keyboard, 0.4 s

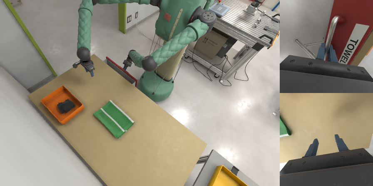R -307 953 724, 0 100 0, -75 0 67, 55. L -50 1227 984, -44 68 -59, -44 -74 -51, 12. Base. Camera 1924, 9 86 50, 99 -10 0

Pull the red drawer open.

L> d49 w54 x12
